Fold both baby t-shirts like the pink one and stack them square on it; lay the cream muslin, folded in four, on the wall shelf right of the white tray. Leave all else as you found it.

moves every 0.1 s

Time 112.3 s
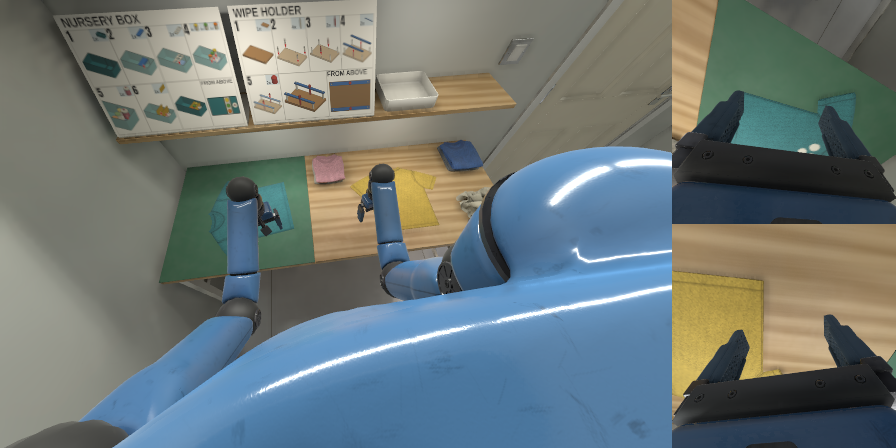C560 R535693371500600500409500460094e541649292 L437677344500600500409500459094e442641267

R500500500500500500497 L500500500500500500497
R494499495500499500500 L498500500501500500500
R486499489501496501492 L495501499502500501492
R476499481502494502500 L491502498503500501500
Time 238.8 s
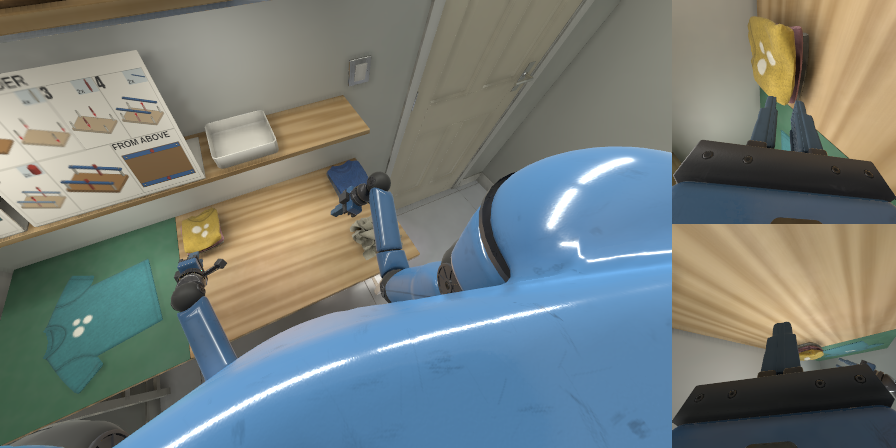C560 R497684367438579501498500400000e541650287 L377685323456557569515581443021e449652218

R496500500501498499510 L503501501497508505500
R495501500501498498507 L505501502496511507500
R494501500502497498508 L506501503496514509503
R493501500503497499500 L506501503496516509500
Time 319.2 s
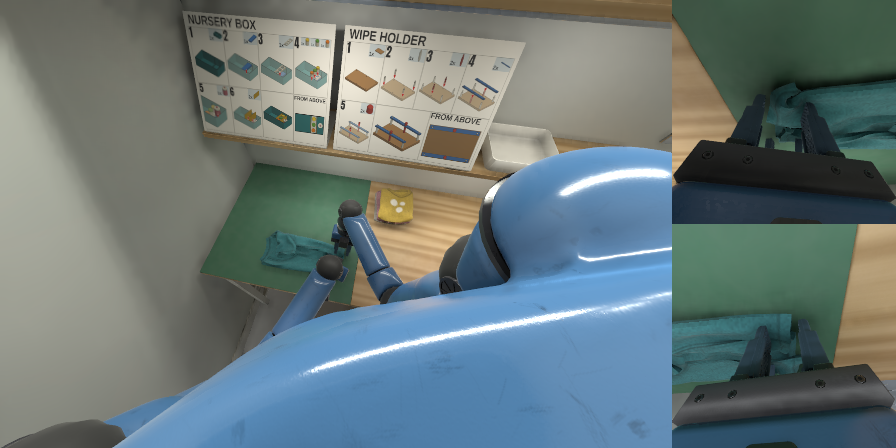C560 R505711338490597478598506479036e540652276 L499711319508596527411495545046e452651235

R500501500 L500501500
L500502500
L500502500
R500501499 L500502500
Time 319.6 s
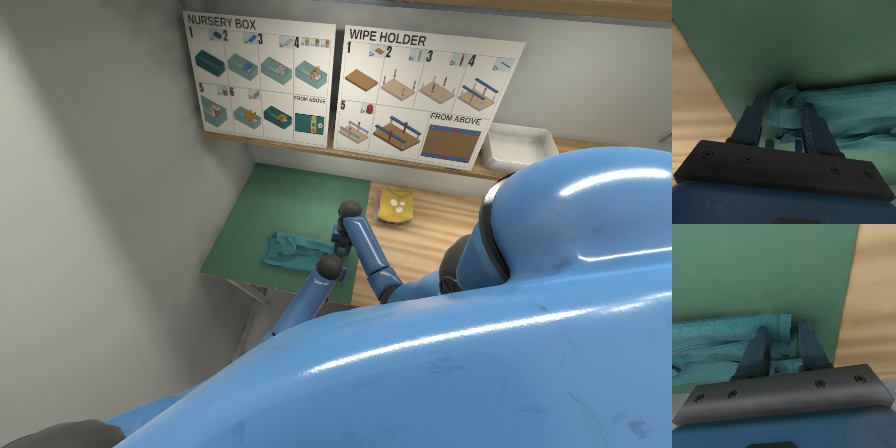C560 R505711338490597478598506479036e540652276 L499712319508596527411495545046e452651235

L500502500
R500502500 L500502500
hold
R500501500
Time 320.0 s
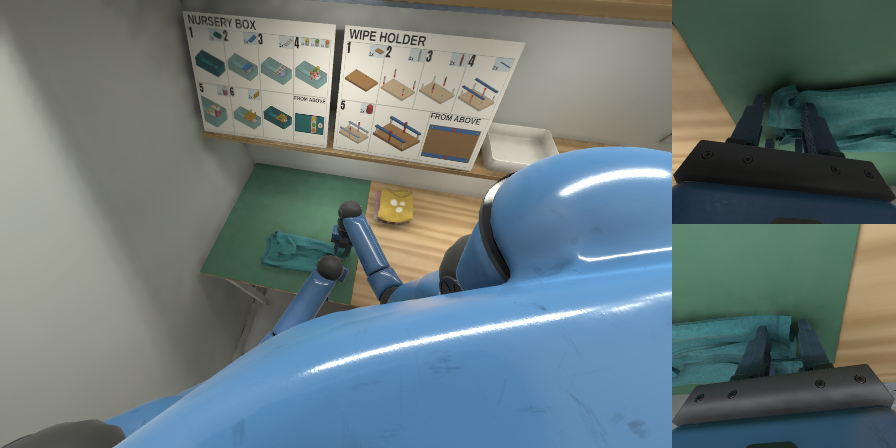C560 R505712338490597478598506479036e540652276 L499712319508596527411495545046e452651235

R500502500 L500502500
hold
hold
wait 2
R500500500500500500496 L500501500500500500494
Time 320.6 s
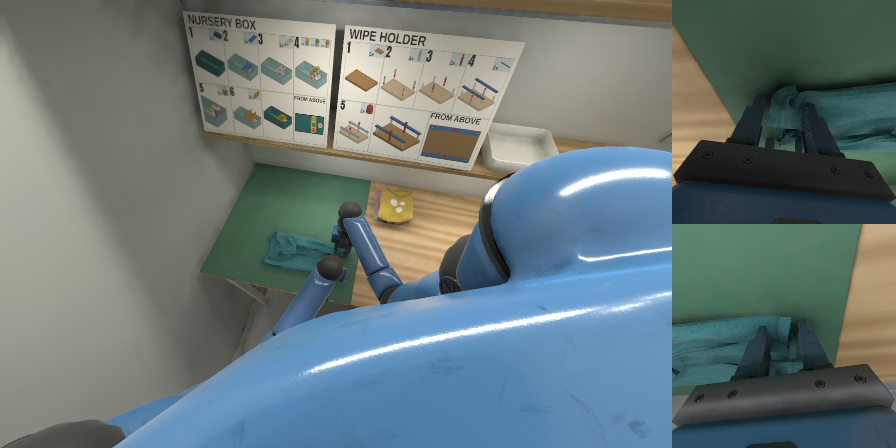C560 R505712338490597478598506479036e540652276 L499712319508596527411494545046e452651236

R500501500
hold
R500501500
hold
hold
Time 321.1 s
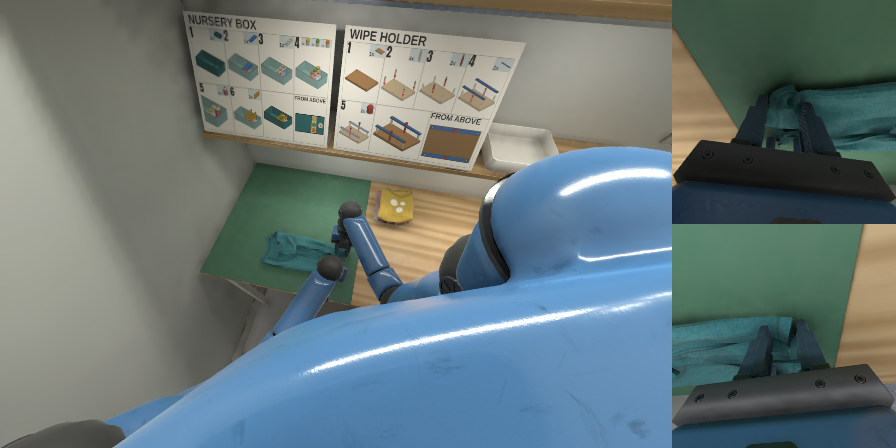C560 R505713338489597478598506479032e540652276 L499712319507596528411494545041e452651236

R500501500499500500495 L500502500500500499490
R499501500 L499502500500500499490
R498501500500500500493 L498502500499500499496
R498502500 L498502501
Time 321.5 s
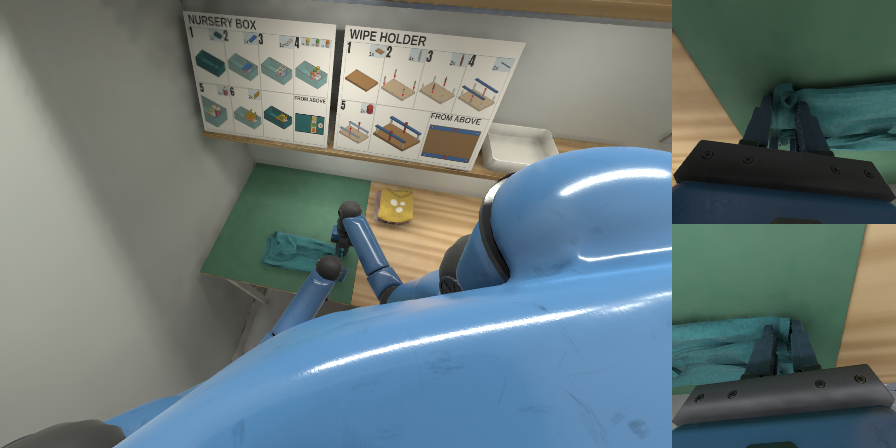C560 R504713338489597477598506479021e540652277 L499712319508596528411494545031e452651235

R498502500500500499497 L497502501499500500490
R497501500 L496502502500500500490
R497501500500500500494 L496502502500500500490
R497502501 L497502501
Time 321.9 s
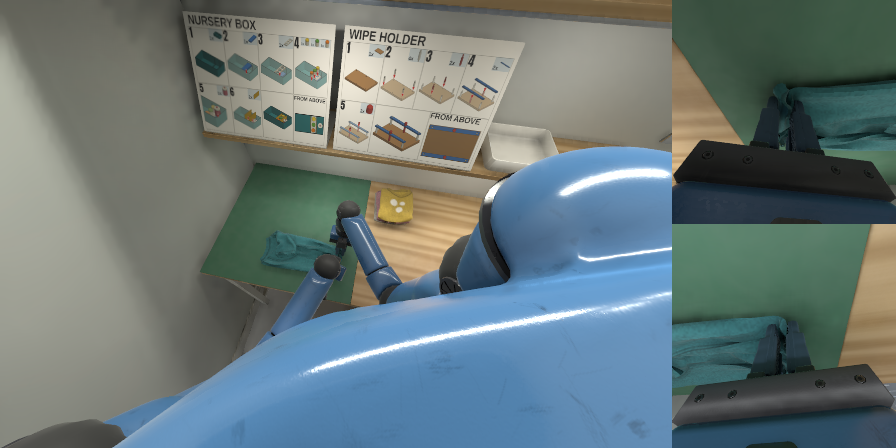C560 R503713338489597478598506479012e539652277 L497712320508596528411494545017e451651236

R498502501499500500497 L498502501500500500492
R497501501 L497502502
R497501501500500500497 L496503502500500500497
R497502501 L496503502
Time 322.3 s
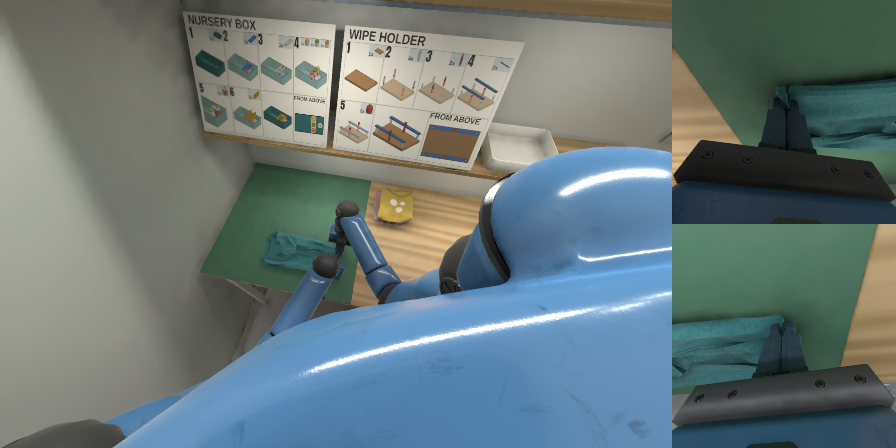C560 R502712338489597477598506479005e539652278 L496712321508596528411494545007e451651236

R497502501 L496503502
R496502501 L496503502
L496502502
hold
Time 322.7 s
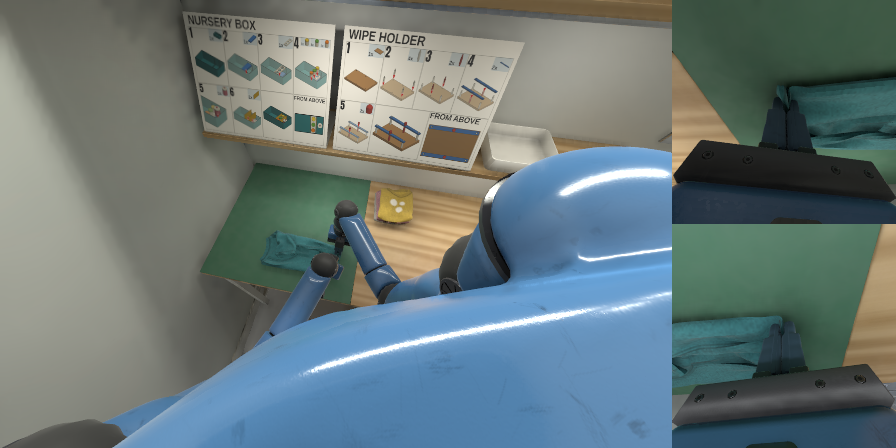C560 R501713339489597477598506479005e538652278 L495712321508596528411494545006e451651236

R498501501
hold
hold
hold
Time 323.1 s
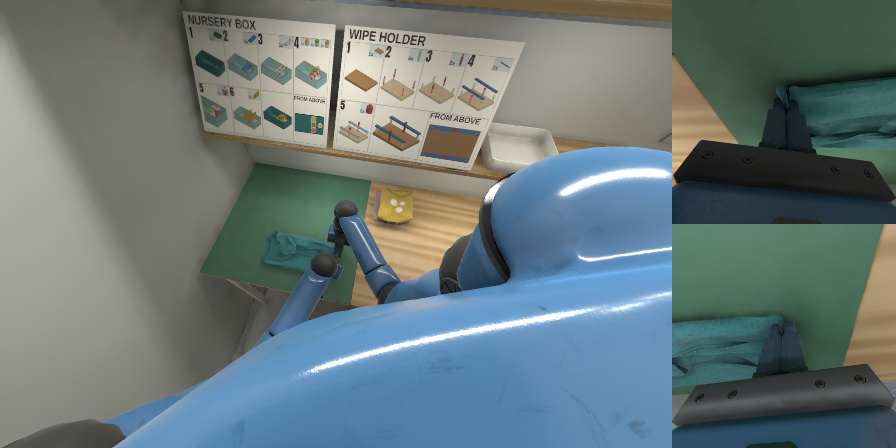C560 R501712338489597477598506479005e538652278 L495712321508596528411494545006e451651236

R496496502 L496497501
R493489502 L493491501500499500500
R489482503501499500500 L490484501500498500490
R486478504 L487480501499498501500
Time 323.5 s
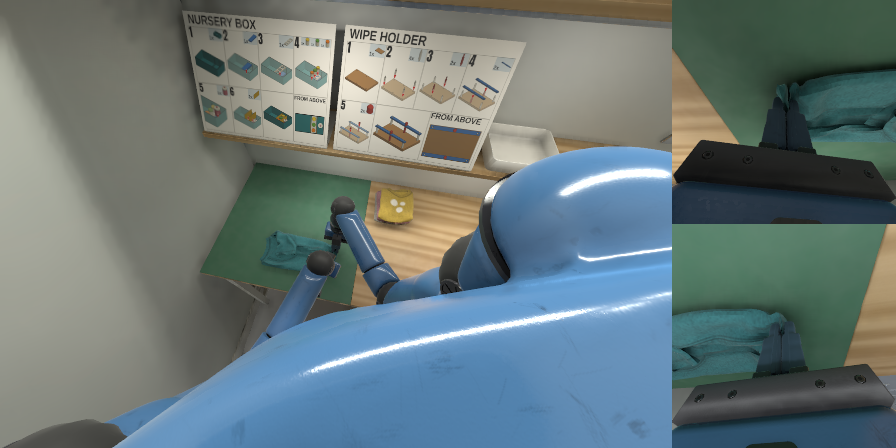C560 R498708339489597478598506480005e538651279 L492708321508596528410494544006e450651234

R484477503501500500500 L486478502500498501500
R483478504501500501500 L485479502500498501500
R482480505501500502500 L483480502500497502500
R480481505501500501500 L482481503500497502500
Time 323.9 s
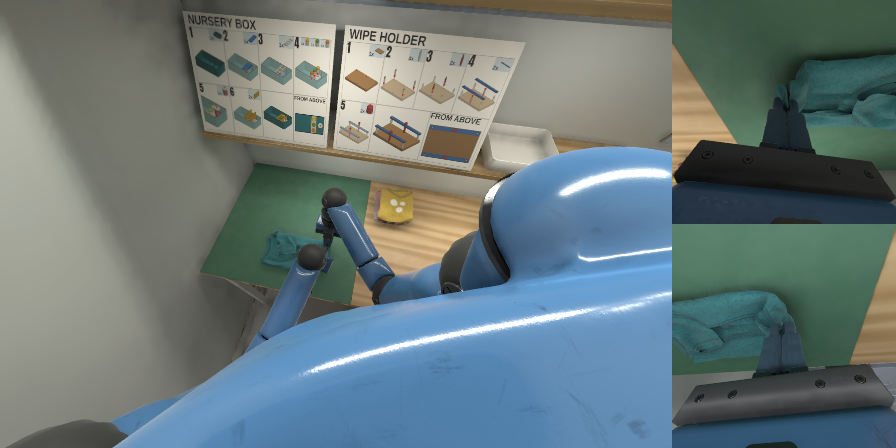C560 R490697341488597480598508480005e535651283 L484697322504596528409492540005e449652234

R479483506502500501500 L480483503501497502500
R478484506 L479484503501497502500
R477486506501500502500 L479486502500497502500
R476488506501500502500 L478488502500496502500
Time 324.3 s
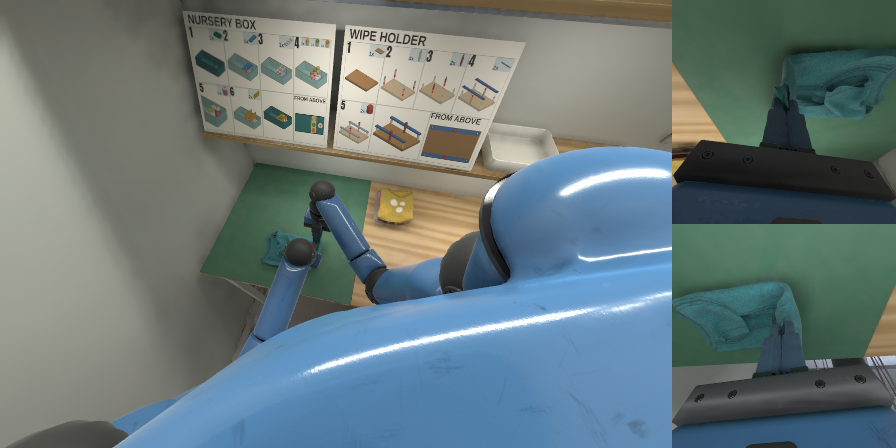C560 R480691344486597482598510480005e531649288 L475691324501596529407490536005e448652233

R475490507502501502500 L477489503501496502500
R474491507502501502500 L476491503501496502500
R474495507502500502500 L476495503501497502500
R474499507 L476499504501497502500
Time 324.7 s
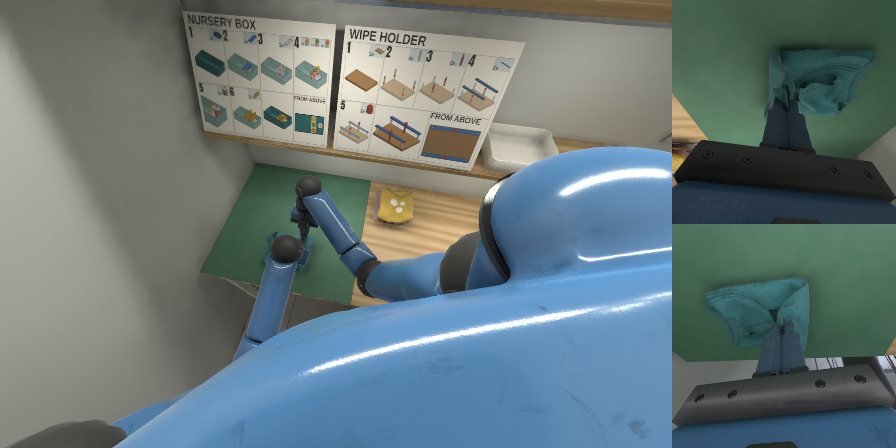C560 R468688347484597485597513480005e525647292 L464687325497595530406487531005e447652233

R474502507501500502500 L476503504
R474505506501500502500 L476506503500498502500
R474508506501500502500 L476509504501498503500
R475510506502500502500 L477510504
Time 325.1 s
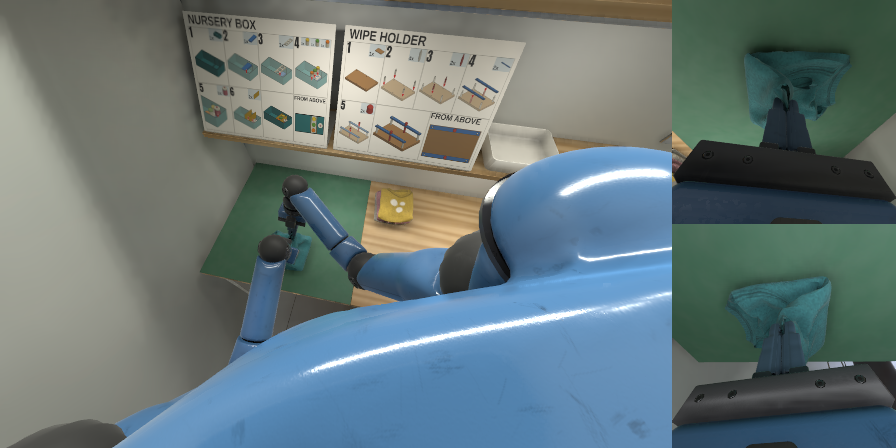C560 R457691350481597485597516480005e519644297 L454691327493595531405484528005e446652232

R477512505502501502500 L479511503500499502500
R478512505501501502500 L480513503500499502500
R479514505501500502500 L482515504
R480517505501500502500 L483518503500500502500
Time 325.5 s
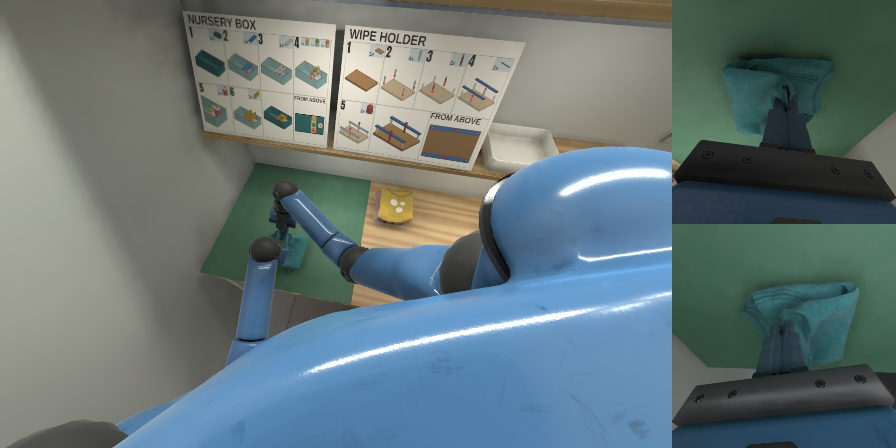C560 R447697352479597487596518480005e514641300 L445697329491595531405482527005e445652232

R481520504 L483520503
R483521504501500502500 L484521503501500502500
R487517503 L489518502
R492511502 L493513500
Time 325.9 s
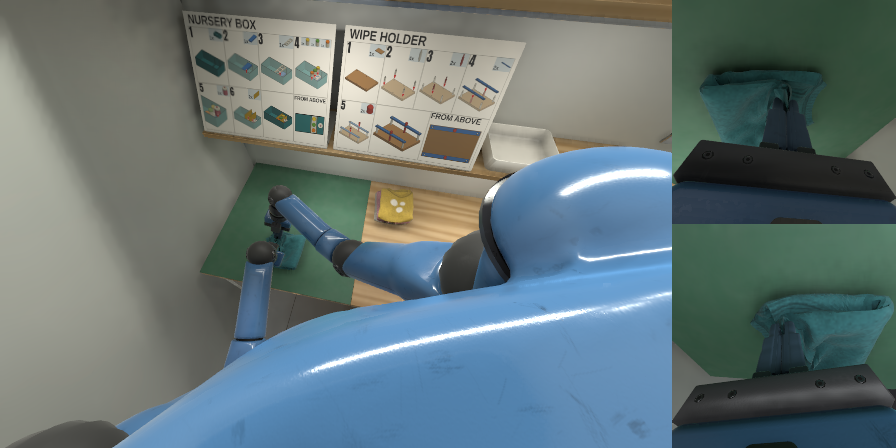C560 R440705353477597487596520480005e509638303 L439705330489594532406480527005e445652231

R496505501 L497506499
hold
hold
hold
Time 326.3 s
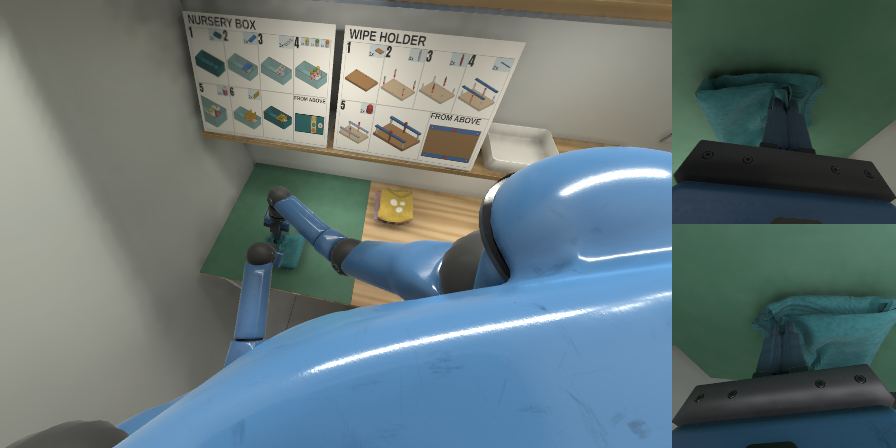C560 R439706353477597487596520480005e508637304 L438706330489594532406480527005e444652231

R500502500 L501502500
R500504500 L501504500
R500504500 L501505500
R500504500 L501504501
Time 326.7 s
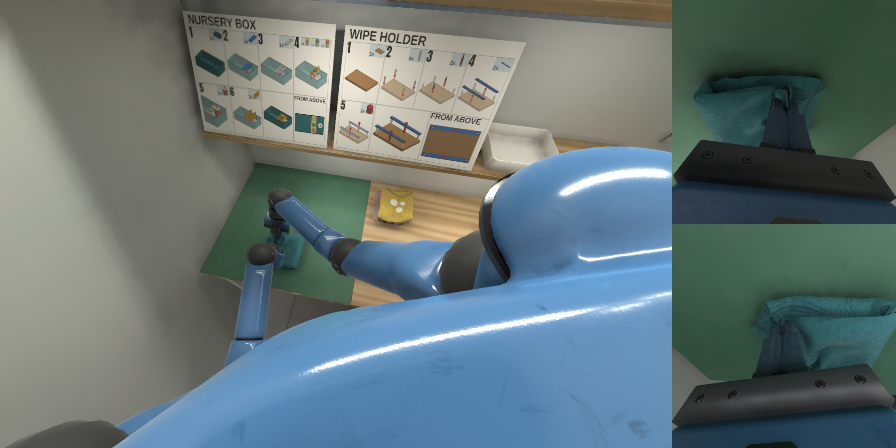C560 R439708353477597487596520480005e508637304 L438708330489594532406480527005e445652232

R500504500 L500503501
R500503500 L500504500
R500502500
hold
hold
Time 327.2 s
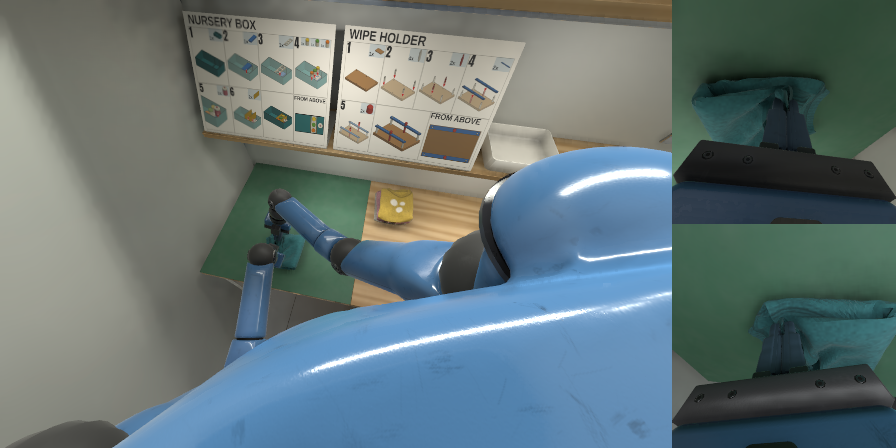C560 R439709353477597487596520480005e508637304 L438709331489594532406480527005e444652232

hold
R500501500500500500513 L500500500499500500513
hold
hold
hold
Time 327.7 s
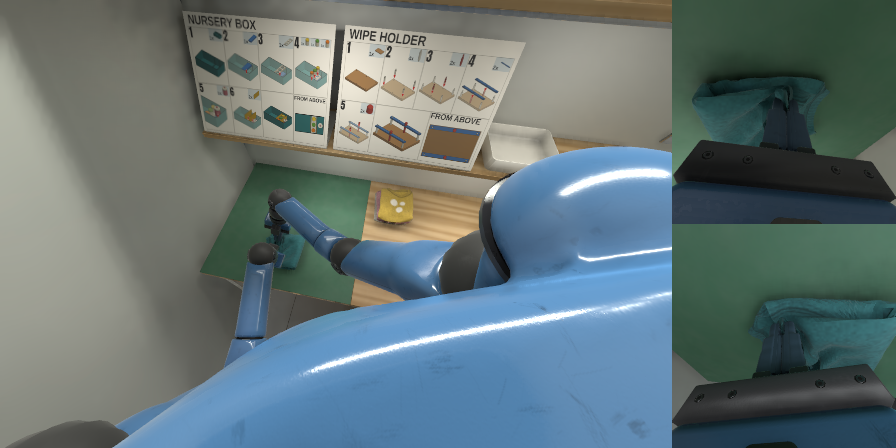C560 R439709353477596487596520480005e508637304 L438709331489594532406480527005e444652232

hold
hold
hold
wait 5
R500490500 L500491500
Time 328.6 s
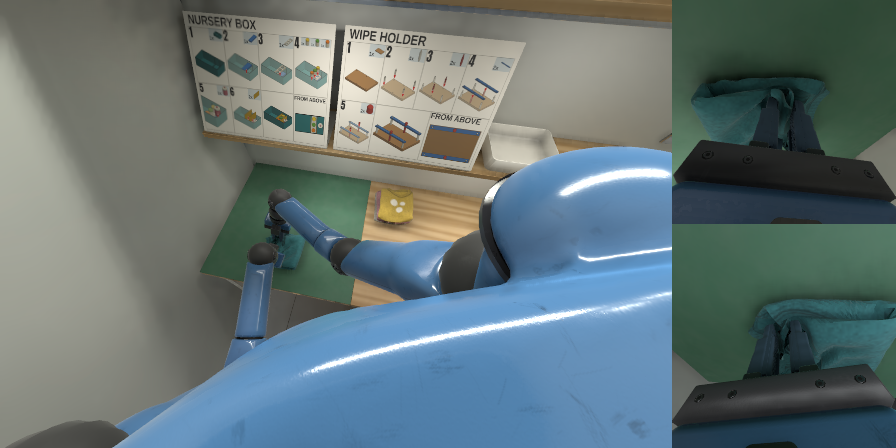C560 R439709353477597487596520480018e508637304 L438708331489594531406480527018e445652232

R501481500500501500500 L499482500500500500503
R501479499498504500500 L497480500500503499500
R503482499496509500503 L497481501499506498506
R506485498494513500500 L497485502499509497500
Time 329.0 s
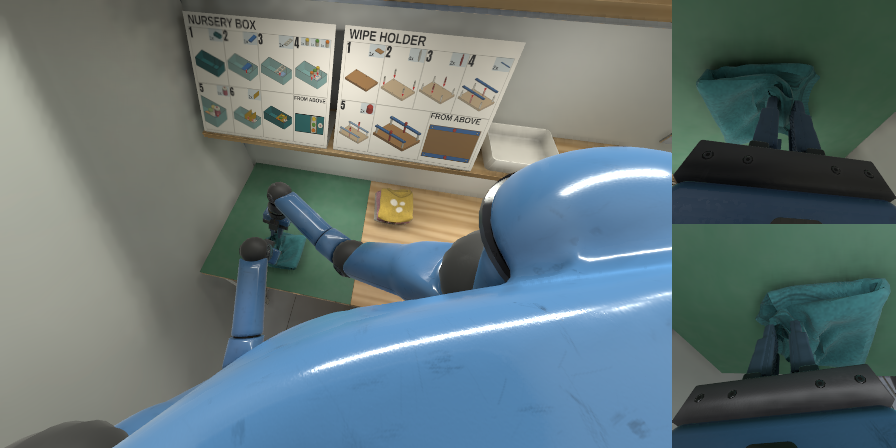C560 R440700353476596486593519470018e509638303 L437700331493595532407482533020e444652233

R509488497493515499505 L497488502498511496510
R513489496493516499500 L497490502498512496500
R516490495492517499500 L498491502498512496504
R518492494492517499500 L498492502498512496500
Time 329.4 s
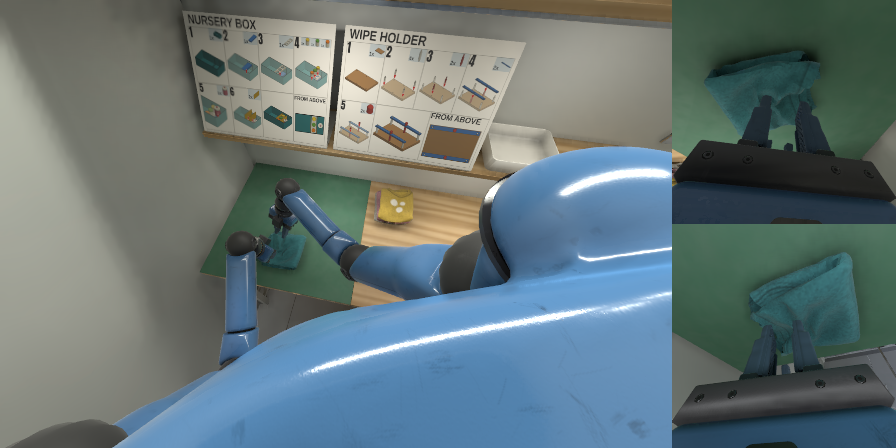C560 R446695351473594482583513445023e514641301 L436696332505596529414489550032e443651236

R518493494493516500505 L498493503498512496504
R518495494493516500500 L498495503498511496500
R518496494493516499500 L499496503498511496503
R516497494492517499500 L499497502498512496500
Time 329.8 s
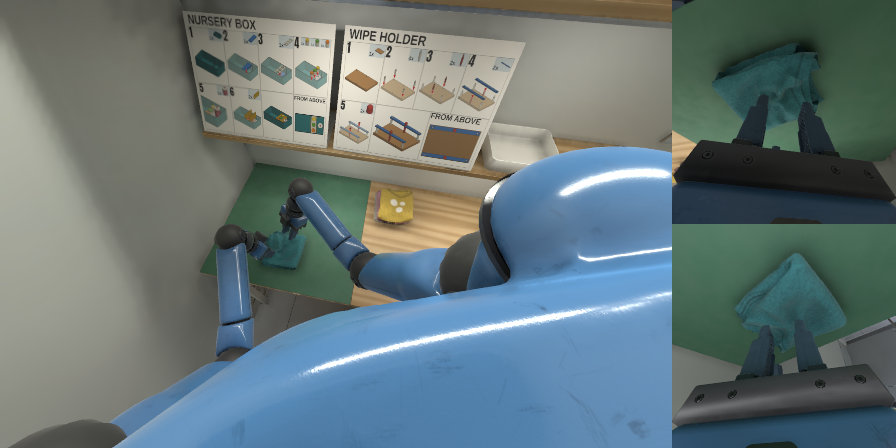C560 R454693348468592479566506425028e520644297 L436694333516596524424496565039e441651241

R514498494492517499503 L499497502498512496500
R512499495493516500500 L498498502498511497500
R509500496493516500500 L499498503499511499504
R508500496493516501500 L500499502500511500500
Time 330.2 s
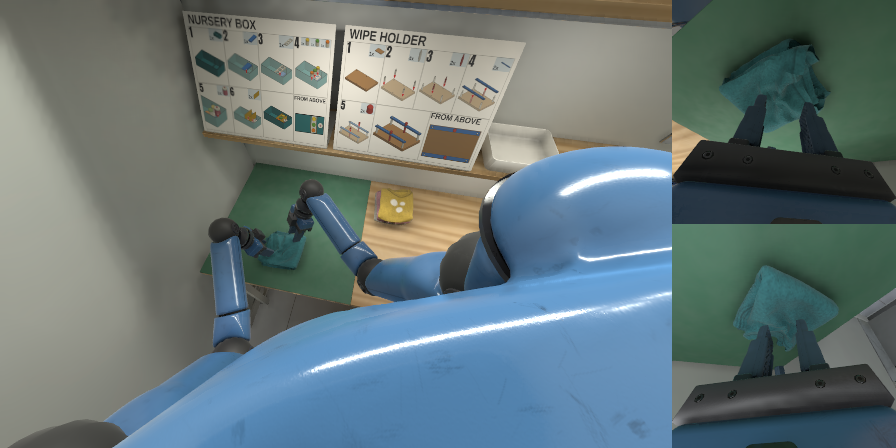C560 R459693346463590478545496411031e525647294 L435693334523596519437500578043e440649246

R508500495493516501500 L499499503500510500500
R509501495492517501500 L499499503500510500500
R508501495492517501503 L499499503500510500504
R507501495493516501500 L499499503500510501500
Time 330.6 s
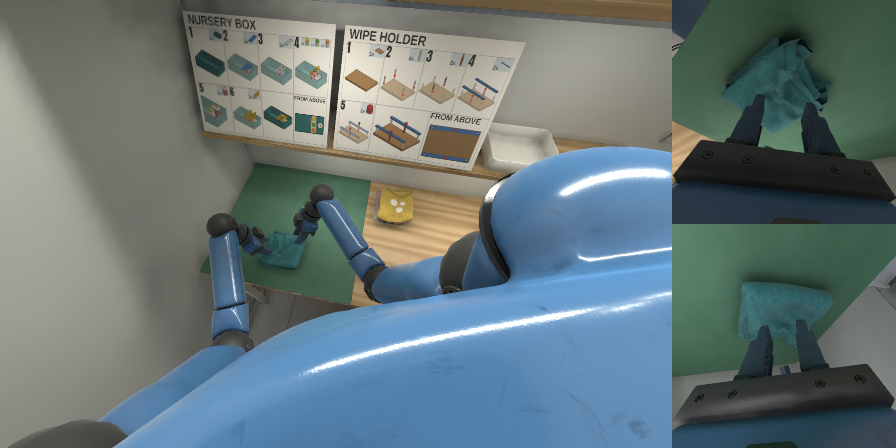C560 R463693344455587478520486403031e530649289 L435693336525596515450500587047e438648250

R508502495493516501505 L500499503500511501500
R507501495493516501500 L500499504500511500500
R507501495493516501506 L500499504500510500504
R507502495493516501500 L500499503500510500500
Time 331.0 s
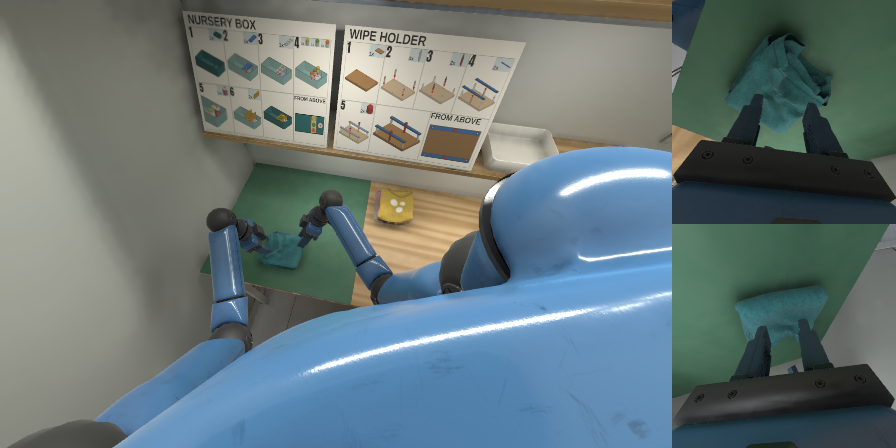C560 R466694342450584480499477403036e534650284 L434692337527596511463500593051e437647254

R506502495492517501500 L500499503500511500500
R506502495492517501500 L499499504500510500500
R506502495493516501500 L499499504500510501504
R505502495493516501500 L500499503500511501500
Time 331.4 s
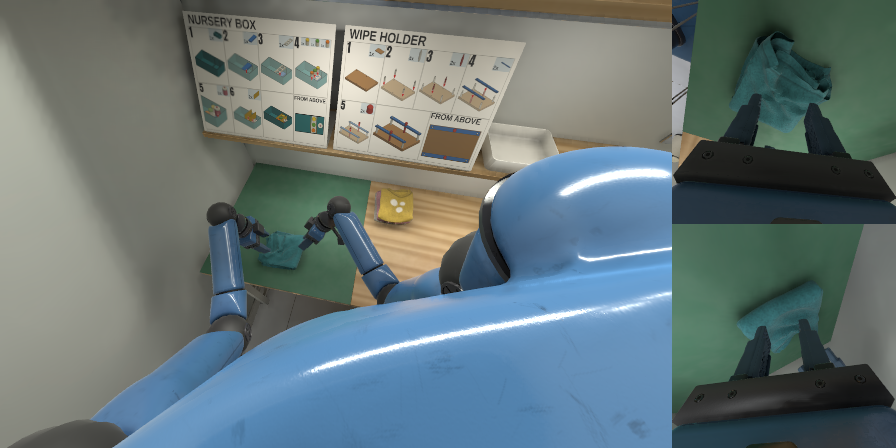C560 R469695340443581485472464411037e538652278 L434692339528596506481500598055e436645258

R505503495493516501503 L501500503500510500500
R504502496493516501500 L500499503500510500500
R504502496493517501505 L500499503500511500503
R504503496493517501500 L500500503500511500500
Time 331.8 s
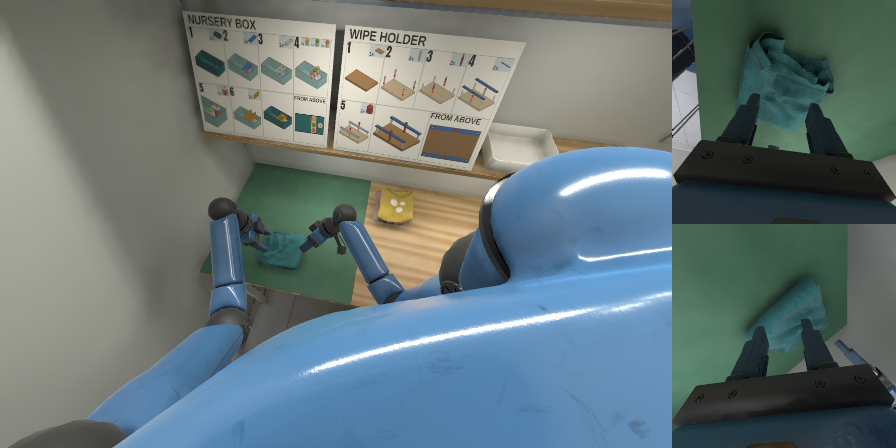C560 R471696338439579492451455425042e541652271 L434692340528596501497500600058e436644262

R503503497493516501500 L500499502500510500500
R503502497493516501500 L500500501500510500500
R503502497493517501500 L500500502500510501504
R502503497493517501500 L500499502500510501500
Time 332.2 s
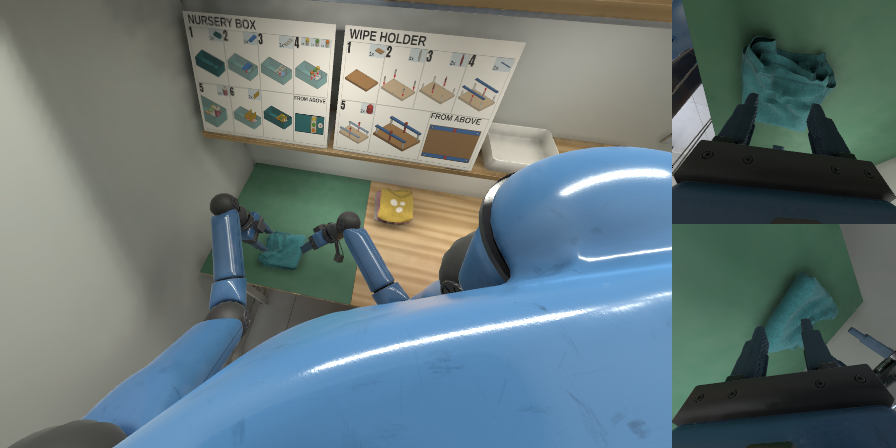C560 R472697337437577498437447443042e544652266 L434692341528596497511500599062e435642265

R501502498493516502503 L500499501500509500500
R501502499492515503500 L500500501500506500500
R501503498491515503500
R501503498491515503500
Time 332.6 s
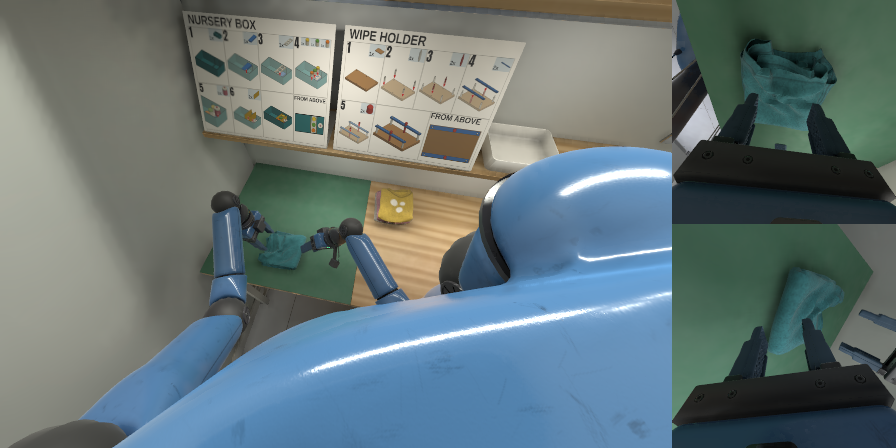C560 R472698336434575505427438470045e546652261 L434692342527596494521500598062e435641267

R501502499491515504500 L501500500
R501503499491515504500
R501503499491515503500 L501500500
R500503499491515503500
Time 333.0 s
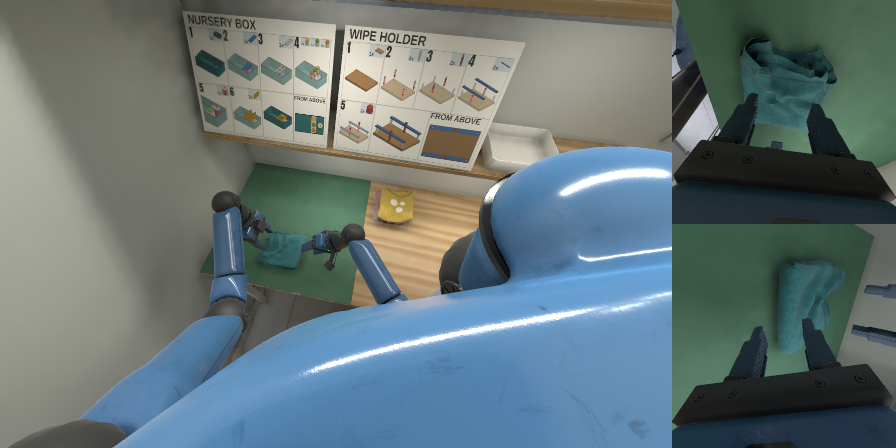C560 R473700335432572510427432496045e548652258 L435692342527596494520500598062e435641267

R500503499491515503500 L501501500
R500503499493512503500
R500502500496508502500
R500501500498504501500
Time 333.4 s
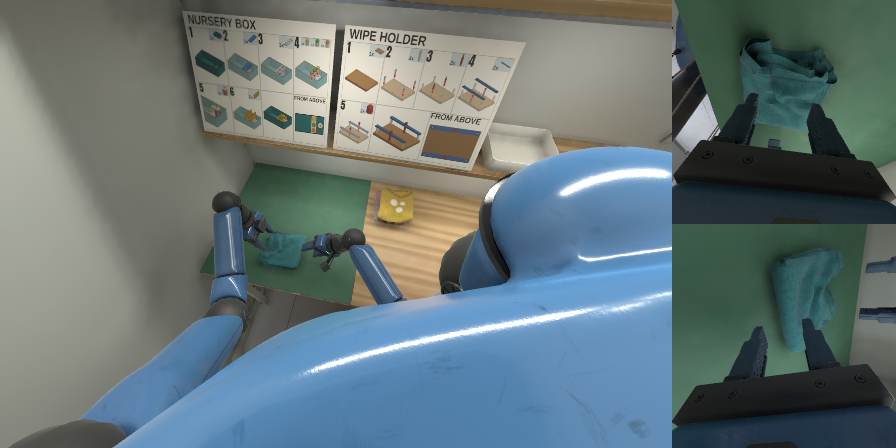C560 R473701335431571515430430514045e549651256 L435692342527596494520500598062e435641267

hold
hold
R497501500 L498499501500500499500
R494502500 L495499501
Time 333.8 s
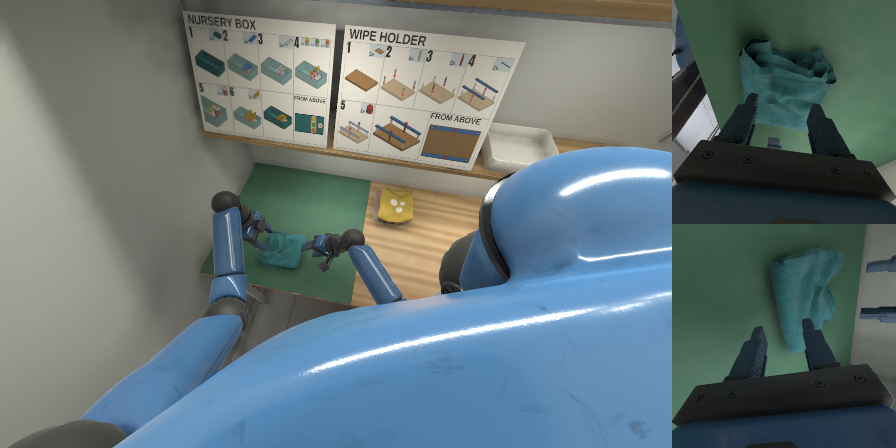C560 R472701335431571515431429515045e549651256 L434692342528596495520500598062e435641267

R490503501 L492498501499500498500
R487504502500501500500 L490498501499500497500
R487505502 L489497501500500497500
R487505502 L489497501500500497500
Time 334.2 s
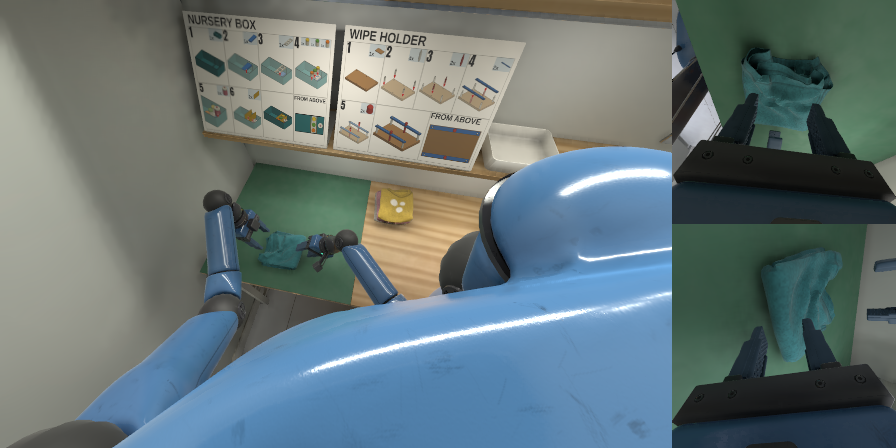C560 R466703336431571515431430515045e548652259 L430691343532595494520500598062e433640269

R488505501 L488497501499500497500
R488505502 L488497501499500496500
R489507502 L487497501499500496500
R490507502 L487497501499500496500
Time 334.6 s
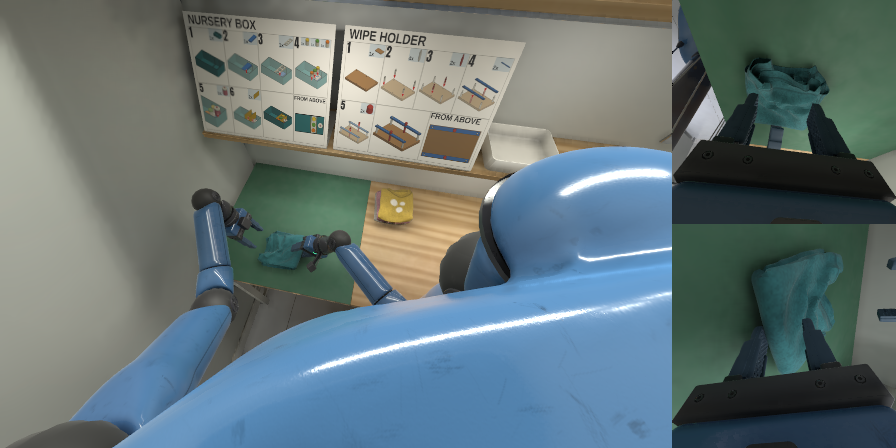C560 R461706337431571515431430515045e547652263 L424690343537592492520500598062e429637272

R491505502 L489498500499500497500
R494504502 L492498500500500498500
hold
hold
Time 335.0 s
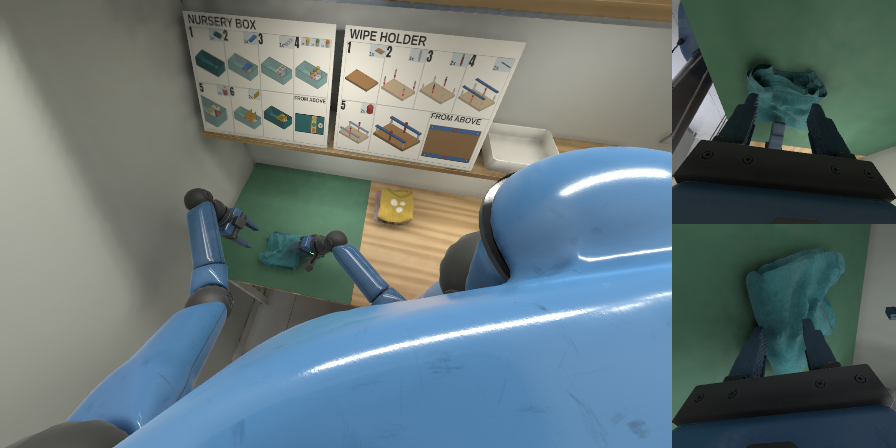C560 R459708338431571515431429515045e545652265 L422689343540591492520500598062e426636273

hold
hold
R500500500500500500496
hold
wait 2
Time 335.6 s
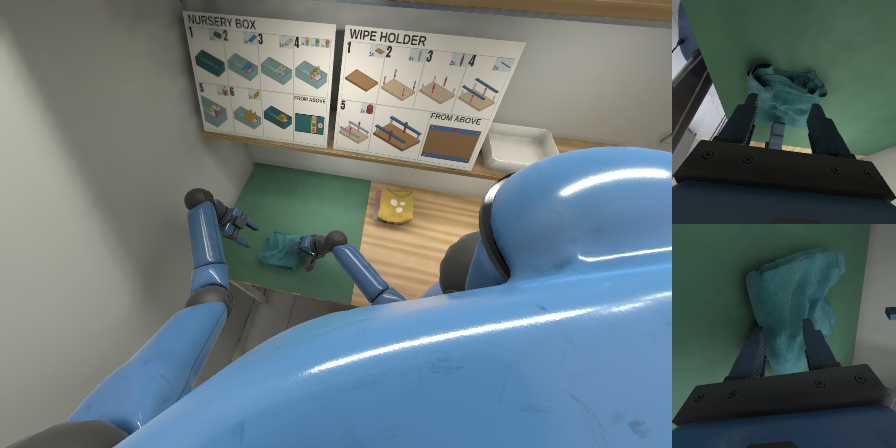C560 R459708338431571515431429515044e545652265 L422689343540591492520500598062e426636273

hold
hold
R500500499500500500494
hold
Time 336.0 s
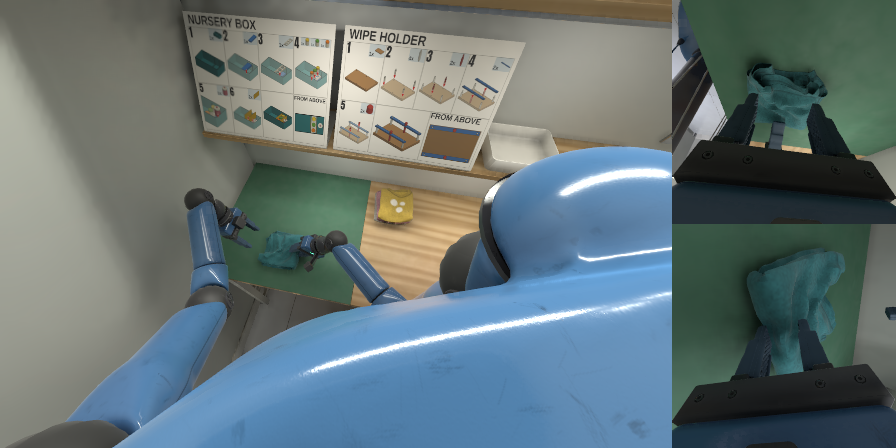C560 R459708338431571515431429515035e545652265 L422689343540591492520500598062e426636273

R501501500500500500495
R502502500
R502502499500500500492
R502502499
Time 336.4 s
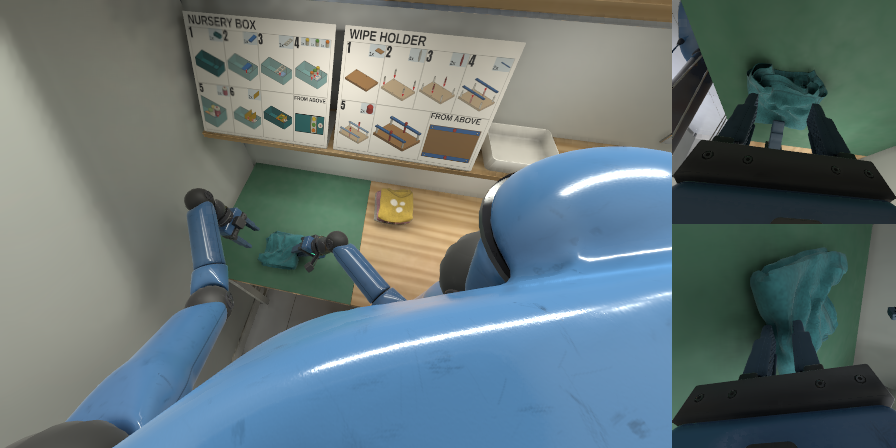C560 R460709337431571515431430515022e546652264 L422689343540591492520500598062e426636273

R501502500500501500496
R500502500
R499502500500500500494
R499502500
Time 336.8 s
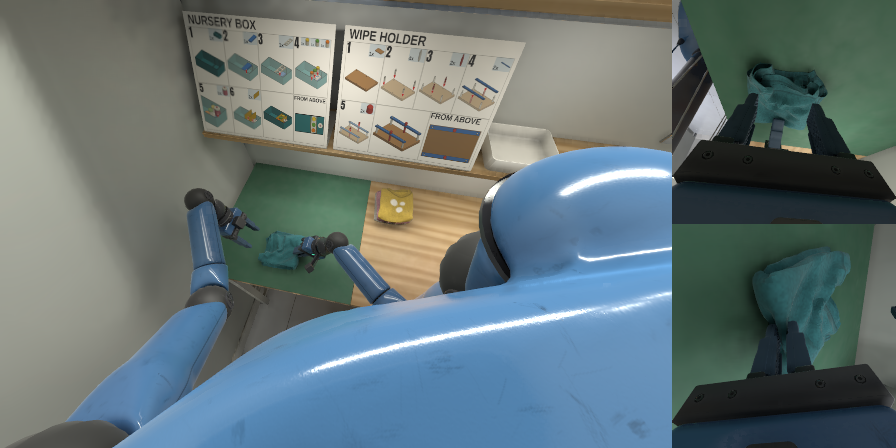C560 R460710337431571516431430516012e546652264 L422689343540591492520500598062e426636273

R499502500500500500497
hold
R500502500500500500495
R500502500
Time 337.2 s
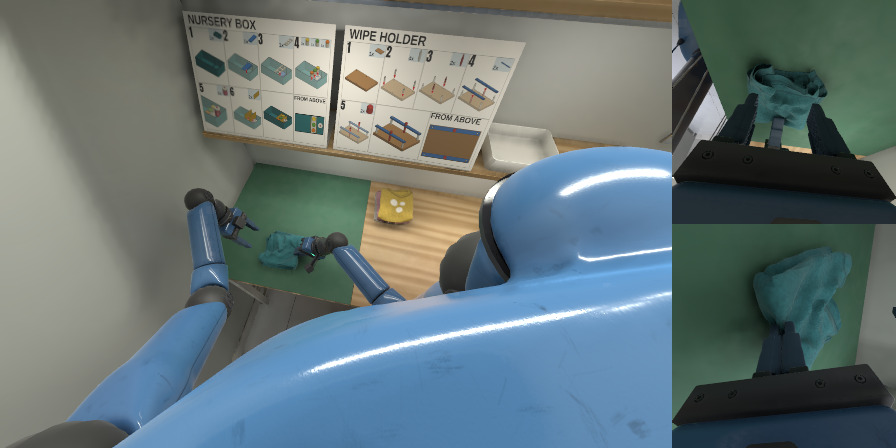C560 R459710337431571516431429516005e545652264 L422689343540591492520500598062e426636273

R500502500
R500502500
hold
hold
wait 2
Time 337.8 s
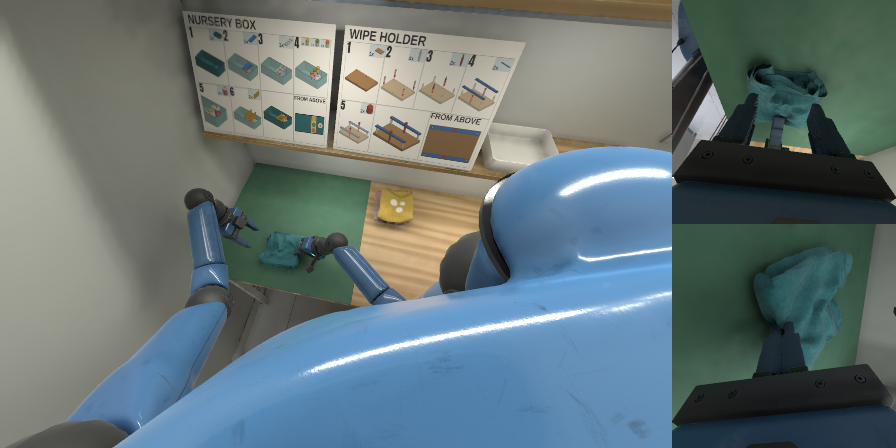C560 R459710338431571516431429516005e545652265 L422689343540591492520500598062e426636273

R499496500499500499500
R498490500499500498500
R496484501499500497500
R496479501499501497500
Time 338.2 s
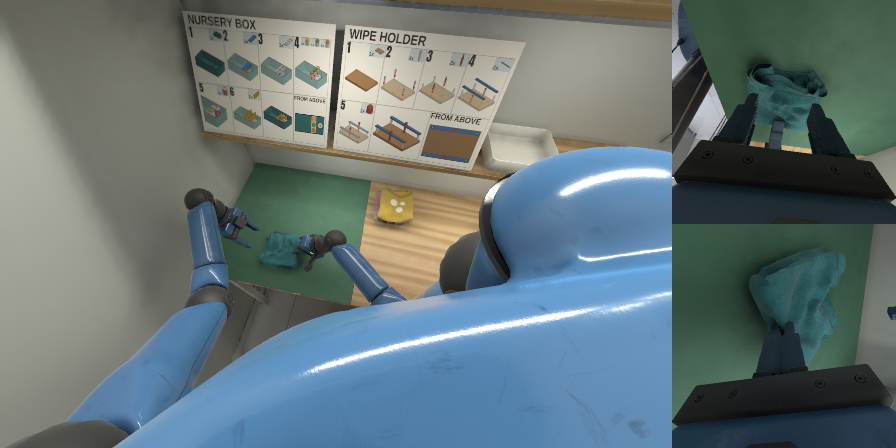C560 R459707338433573515429431517005e545652265 L422689343540591492520500598062e426636273

R496477501499501496500
R497477500499500496500
R497477500499500496500
R498478501499501496500
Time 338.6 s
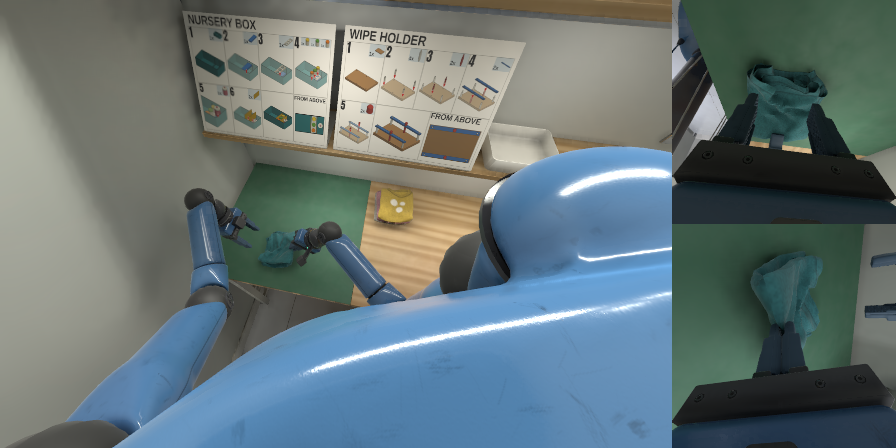C560 R457696338438577515425436518005e544652267 L422689343540591492520500598062e426636273

R499477501499502495500
R499477501498502495500
R499478501498502495500
R499477501498503494500
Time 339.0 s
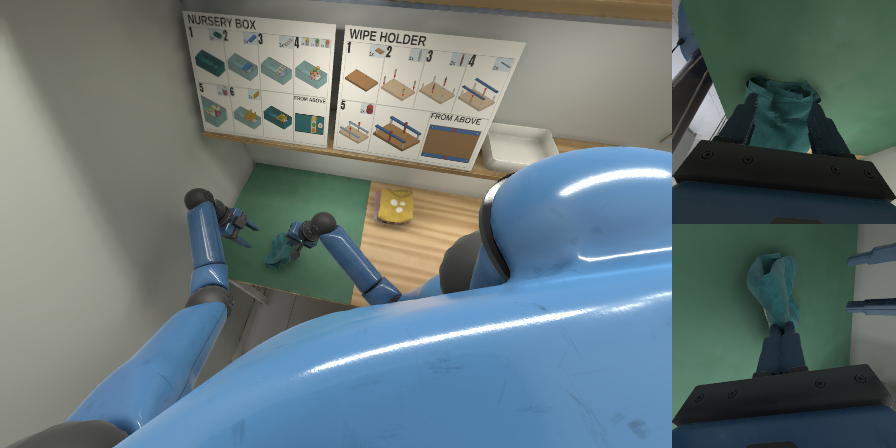C560 R457686339444582515421442522005e541652270 L422689343540591492520500598062e426636273

R500477501498503494500
R500478502499503494500
R500478502499503495500
R501478502498504495500
